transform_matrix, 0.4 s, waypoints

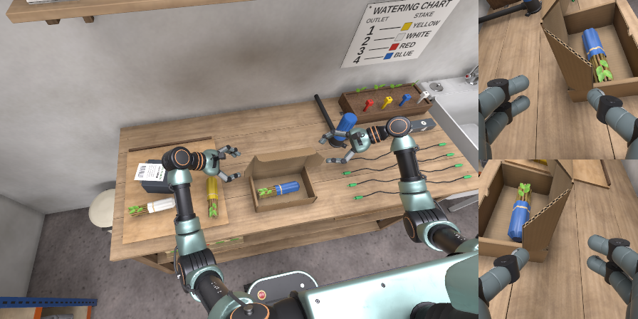R 554 -172 173, 15 79 -59, 95 4 30, 58, tips 0 -38 146, 12 37 146, -12 37 146. L 562 175 173, 12 -79 -60, -95 9 -31, 58, tips 0 38 146, 12 -37 146, -12 -37 147. Base. Camera 139 252 922, 50 -10 -86, -20 -98 0
right matrix: -0.262 0.953 0.154 0.554 0.609 0.039 0.792 -0.172 0.749 0.302 -0.591 0.173; gripper: 0.058; thumb: 0.000 -0.038 0.146; index: 0.012 0.037 0.146; middle: -0.012 0.037 0.146
left matrix: -0.295 -0.948 0.120 0.562 -0.603 0.087 -0.793 0.175 0.741 -0.306 -0.598 0.173; gripper: 0.058; thumb: 0.000 0.038 0.146; index: 0.012 -0.037 0.146; middle: -0.012 -0.037 0.147
base: 0.000 0.000 0.000

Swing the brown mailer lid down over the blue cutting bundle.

right matrix: -0.471 0.882 0.020 0.574 0.550 0.276 0.788 -0.151 0.689 0.382 -0.615 0.166; gripper: 0.059; thumb: 0.000 -0.039 0.145; index: 0.012 0.038 0.146
left matrix: -0.492 -0.871 -0.013 0.582 -0.536 0.315 -0.783 0.152 0.686 -0.378 -0.621 0.166; index: 0.012 -0.038 0.146; middle: -0.012 -0.038 0.147
